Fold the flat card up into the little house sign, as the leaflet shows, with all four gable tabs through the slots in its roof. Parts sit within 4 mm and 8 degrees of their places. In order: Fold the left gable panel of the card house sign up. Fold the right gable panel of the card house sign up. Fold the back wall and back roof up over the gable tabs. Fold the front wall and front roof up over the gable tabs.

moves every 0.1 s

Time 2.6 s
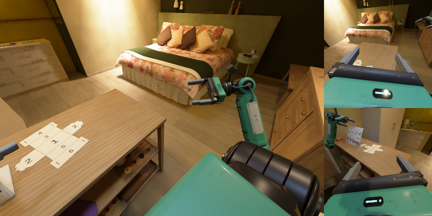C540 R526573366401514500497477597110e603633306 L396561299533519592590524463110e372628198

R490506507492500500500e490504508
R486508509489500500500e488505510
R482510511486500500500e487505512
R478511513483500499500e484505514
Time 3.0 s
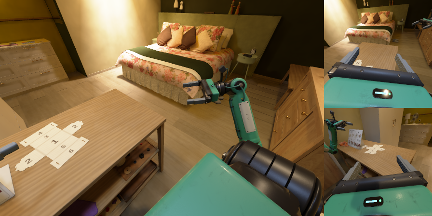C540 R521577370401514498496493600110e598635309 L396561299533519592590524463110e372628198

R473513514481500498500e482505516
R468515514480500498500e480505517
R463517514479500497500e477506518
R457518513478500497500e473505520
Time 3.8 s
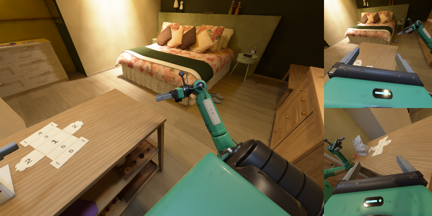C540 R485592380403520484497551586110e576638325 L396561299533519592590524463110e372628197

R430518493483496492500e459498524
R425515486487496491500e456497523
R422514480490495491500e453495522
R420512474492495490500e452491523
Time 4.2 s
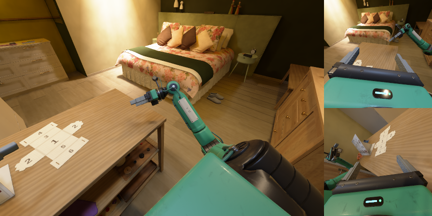C540 R455599375408528473499568574110e558637335 L396561299533519592590524463110e372627197

R421511468494495489500e452487522
R423510463496495488500e451484522
R427510461499495487500e451480520
R432511459502496486500e452477519
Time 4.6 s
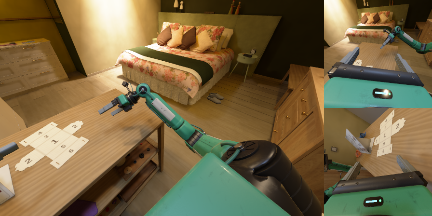C540 R423604361416542464506572569110e539630344 L396561299533519592590524463110e372627197

R436511458504497486500e453473518
R442513458506498487500e455471516
R449514461508499487500e457469514
R455515464510500487500e459467512
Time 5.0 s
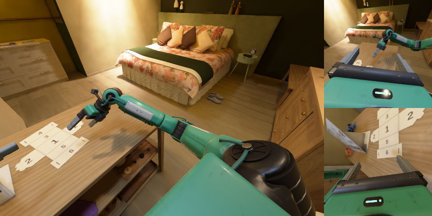C540 R398610344428560465517564575110e520619350 L396561299533519593590524463110e372628197

R461515469512501488500e461466510
R466515475514502490500e464464509
R472515482515502491500e468465507
R476514487515503492500e470465505
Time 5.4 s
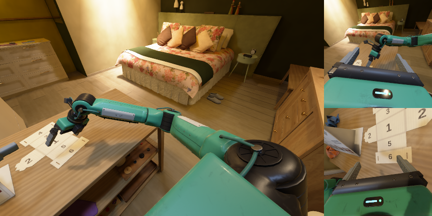C540 R385616335437574477527548583110e506604354 L396561299533519593590524463110e372628197

R480513492515503493500e473467503
R484511498515503495500e476468502
R487509502515503496500e478470500
R489507505514504497500e481472499
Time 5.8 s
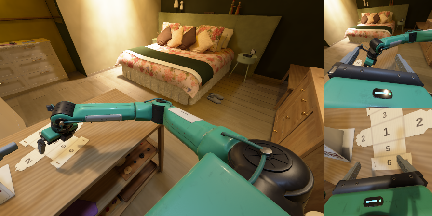C540 R376623333444583500535524591110e496591355 L396561299533519592590524463110e372627197

R491505506512503498500e484474499
R493503509511503498500e486478498
R495501509510502498500e487482497
R496500508509502499500e491484498
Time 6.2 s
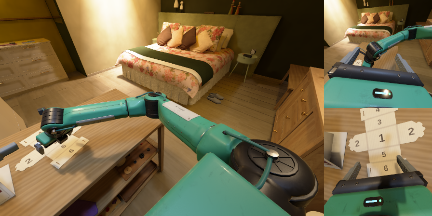C540 R372625336447583516539507592110e490581355 L396561299533519592590524463110e373628197

R498500507507502500500e494487499
R499499505505501500500e496491499
R500499503
R501498501501500500500
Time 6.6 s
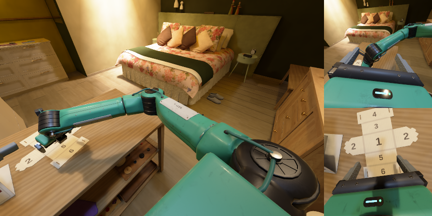C540 R371625339448582523541500591110e488577354 L396561299533519592590524463110e372628197

R501498500
hold
R501499500
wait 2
R502499500
R503498500
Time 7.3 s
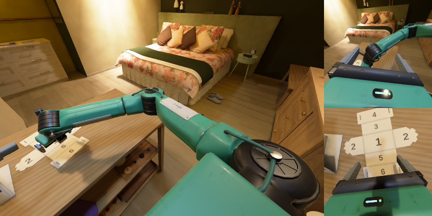C540 R371625339448582523541500591110e488577354 L396561299533519592590524463110e372628197

hold
hold
hold
R495510505501500501468
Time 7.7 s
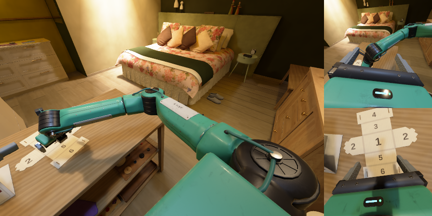C540 R371625339448582523541500591110e488577355 L396561299533519592590524463110e372628197

R488522510501500503500
R485531513501500504500
R486531513502500504500
R491526509
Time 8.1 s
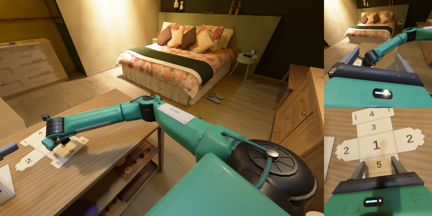C540 R365637344444579525541500591078e486583351 L396561299533519592590524463110e373627197

R496519504
R500511501
R502506500
hold
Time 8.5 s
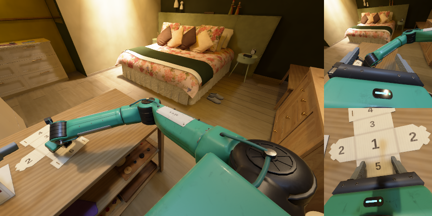C540 R364642345444579525541500591078e485587350 L396561299533519592590524463110e372627197

hold
R501500500
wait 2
R506501497
R514504493
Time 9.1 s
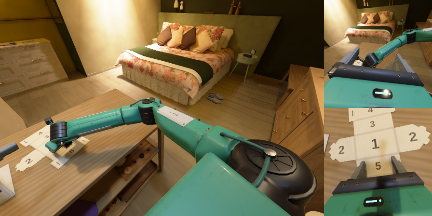C540 R365642344444578526541499591078e486587350 L396561299533519592590524463110e373628197

R523505488
R530506484
R534507481
R535508480
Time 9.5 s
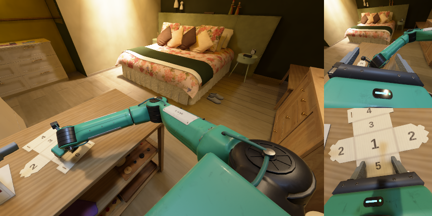C540 R376642338443578526541499591078e493589355 L396561299533519592590524463110e372628198

R536508480
R536509481
R536509481
R536509480
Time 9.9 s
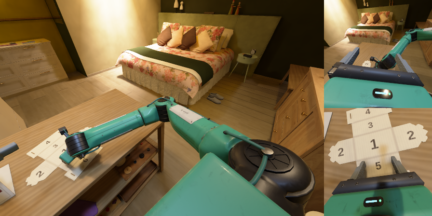C540 R389642331442577526541499591078e502591359 L396561299533519592590524463110e372628198

R537509479
R537509480
R536509480
R536508480
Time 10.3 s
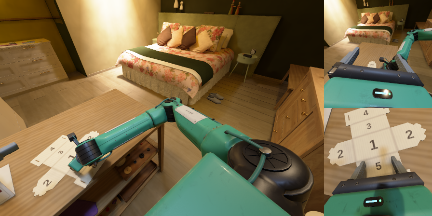C540 R402642323442577526541499591078e509594361 L396561299533519592590524463110e372628198

R536507480498501497500
R535507480
R531507483
R525507486
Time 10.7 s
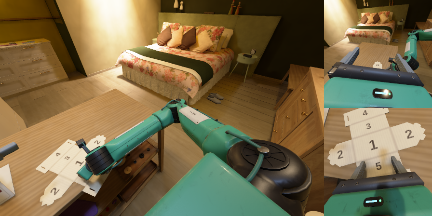C540 R414642316442577527541500591078e516596362 L396561299533519592590524463110e372628198

R517507491
hold
hold
hold
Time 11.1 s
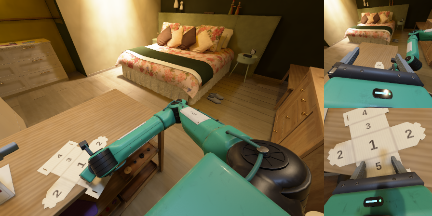C540 R417642315443578526541500591078e517597362 L396561299533519592590524463110e372628198

hold
hold
R504507498499500499500
R504507498500500502500
R504507498501500503500
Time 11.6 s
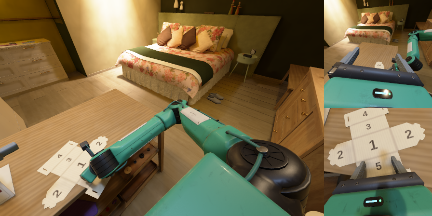C540 R417642315440575527541500591078e518598362 L396561299533519592590524463110e372628198

R504506498501500504500
R503506499500500502500
hold
R503507499499500499500
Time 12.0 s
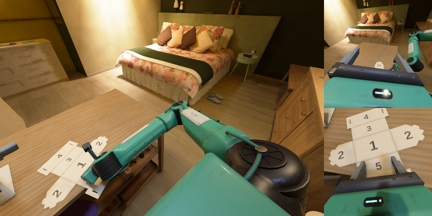C540 R417642315437572529541500591078e519599362 L396561299533519592590524463110e372628198

hold
hold
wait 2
L504500502499501500500
L509502504497502500500
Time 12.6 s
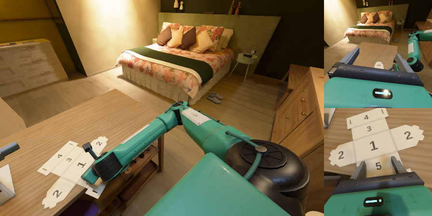C540 R417642315436571529541500591078e520600362 L397561299534520592590523462110e372627198

L514504507495504501500e492490507
L519507510493506501500e489485509
L523509512490507501500e486481512
L526513512488507502500e484477514
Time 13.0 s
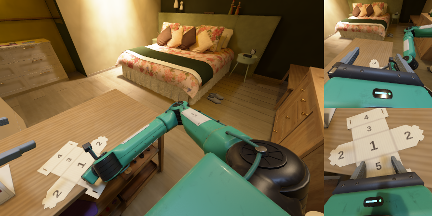C540 R417642315436571529541500591078e520600362 L405564304541531586586520452110e368622202

L527516512486507503500e483473514
L527521510483507504500e482470515
L525524508481506504500e482466515
L521529506479505506500e481463514
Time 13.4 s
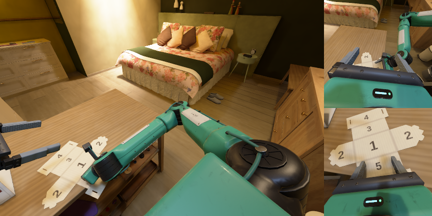C540 R417642314436571529541500591078e520600362 L416574308546553571580511440110e360610208

L516532503478503507500e482459513
L510534499477501508500e483457511
L502534495477498509500e485456509
L494534492476496510500e486455506
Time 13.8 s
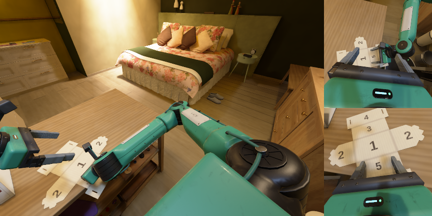C540 R417642314436571529541500591078e520600362 L419588307538578549579500438110e353592212

L487533489477494511500e489456505
L481531487478492511500e490457501
L476527485480491511500e493460500
L473522483481490511500e494462498
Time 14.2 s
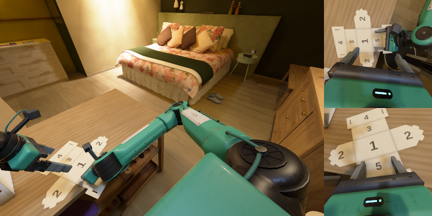C540 R417642314436571529541500591078e520600362 L410601302520595526586495449110e349575213

L472518482483489510500e496465497
L472515482485489509500e497469496
L473511483487490508500e498473496
L477508485489492507500e499478496
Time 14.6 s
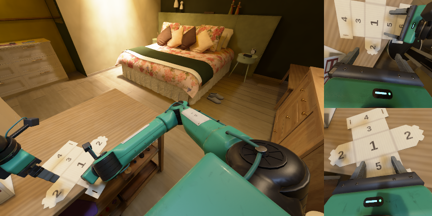C540 R417642314436571529541500591078e520599362 L400606295507599509592497462110e348561211

L482504488492493506500e500482498
L487504491494495504500e500490499
L492501494497497503500e500494499
L497500497e500496499
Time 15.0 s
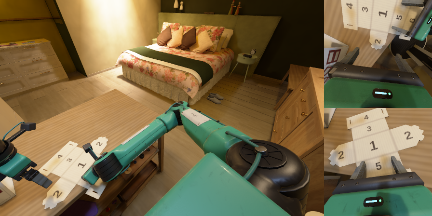C540 R417643314436571529541500591078e520600361 L393609291500600500595500469110e348557209

hold
L501499500500500500500
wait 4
L502499500
hold
hold
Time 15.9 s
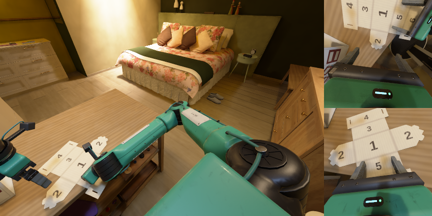C540 R417642314436571529541500591078e520600362 L393608291500600500595500469110e348555209

hold
L498513492499500500460
L495528483499500500460
L492542475499500500460
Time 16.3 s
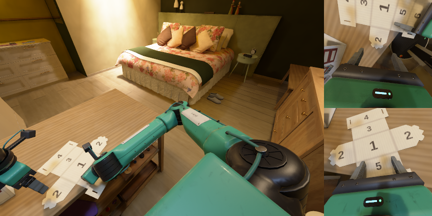C540 R417642314436571529541500591078e520600362 L392616287500600499595500469074e347558206

L491547471499500501460
L491550470498500501460
L492549473499501501460
L495540483499501500473e500515485
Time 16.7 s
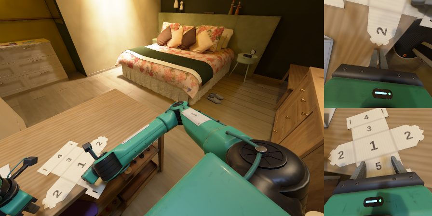C540 R417642315436572529541500591078e520600362 L388637275499600497595500468000e347567195

L499530492e501510497
L501518500
L501510501
L501503501
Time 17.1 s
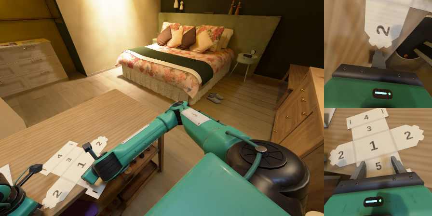C540 R417642314436572529541500591078e520600362 L388644275500600497595499468000e347570194

hold
hold
L502500503
L503500505
L503500506
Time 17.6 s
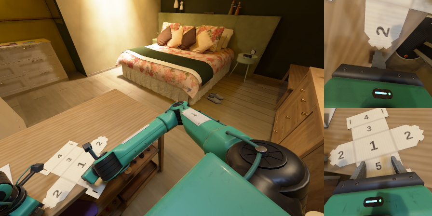C540 R417642315436571529541500591078e520600362 L388644276499600497595500468000e347571196

L502499505
L501497504
L501495503
L500494498
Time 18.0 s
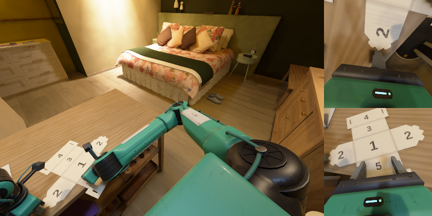C540 R417642315437572529542500591078e520600362 L388643277499600496595499468000e347571197

L499495494
L500500495
L501505500
L502505505
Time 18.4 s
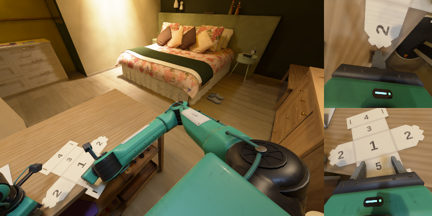C540 R417642315437572529542500591078e520600362 L388644275500600497595500468000e347571195

L503500507
L503490507502500500500
L503481505503500500500
L503478506
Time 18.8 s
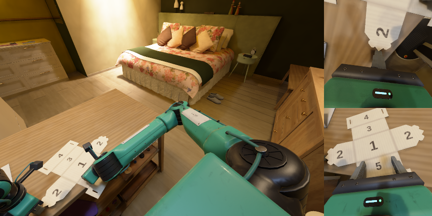C540 R417642315437572530542499591078e520600362 L388641277499600498595500468000e347570196

L504479508
L505480511501500499500
L506480514
L507481518e501491518
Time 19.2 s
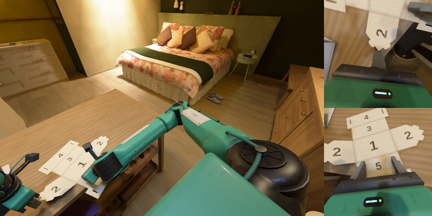C540 R417642315437572530542499591078e520600362 L389632280500600499595500469000e346567198

L508481522e501491521
L510483526e503491528
L511487530e504496531
L513491536e507498539
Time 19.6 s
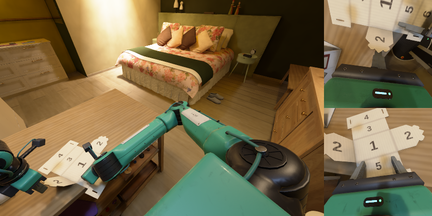C540 R417642315437572530542500591078e519600362 L393625290500600499595500469000e347563209

L514496540
L514503539
L512508536
L510516531
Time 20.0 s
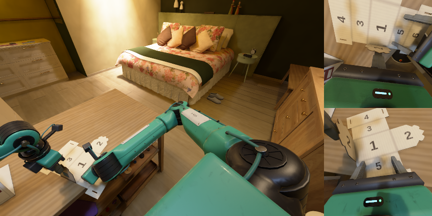C540 R417642314437572530542500591078e519600361 L397626304500600499595499469000e351564225

L509521528
L508525521
L506526515
L503523509
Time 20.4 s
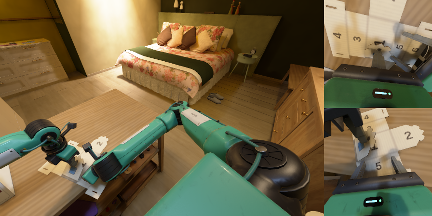C540 R417642314437572529542500591078e519600361 L401636315500600499595499469000e356570234

L502519505
L501511501
hold
hold
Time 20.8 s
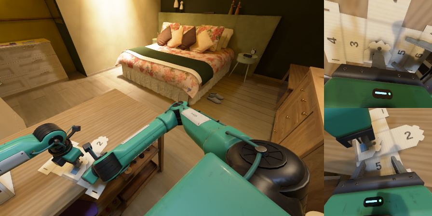C540 R417642314437572529542500591078e519600361 L402641317500600500595500469000e357573235

hold
hold
L500500500
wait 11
L500498499
L500491498
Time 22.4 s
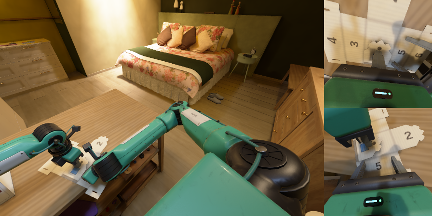C540 R417642314437572529542500591078e519600361 L402641317500600500595500469000e356572235

L499483496
L498475491
L496472485
L494473480
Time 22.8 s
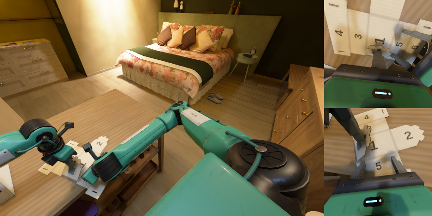C540 R417642314437572529542500591078e519600361 L400631312500600500595500469000e354568232

L493478475e490486477
L493483476
L493488477
L493489478
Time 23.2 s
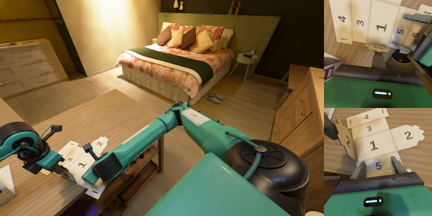C540 R417643314437572529542500591078e520600361 L397626304500600500595500469000e351564222

R502508498 L494484481
L499473495
L505466512
R502507499 L511475533
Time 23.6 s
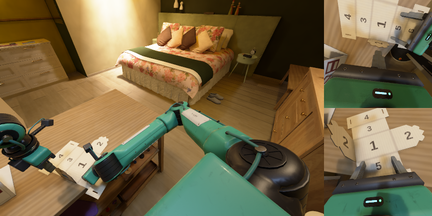C540 R417643315437571529542499591078e520600362 L397614303500600500595500469000e350560220

L517491549
L519500557
L520501558
L520501558e530498552
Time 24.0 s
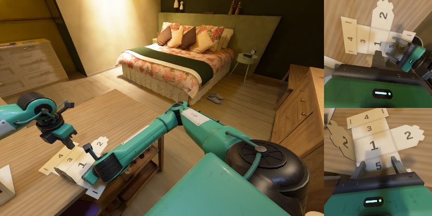C540 R417643314437572529542500591078e520600361 L405614326501600499595499469000e359559241

L520503558
L519505557
L518507554
L514506543
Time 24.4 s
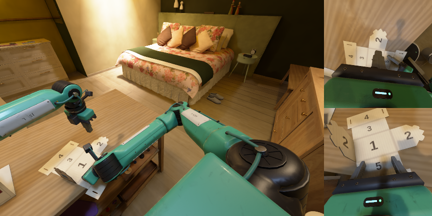C540 R417643314437572529542500591078e520600361 L412616349501600498595499469000e373559261

L510504531
L504502515
hold
hold
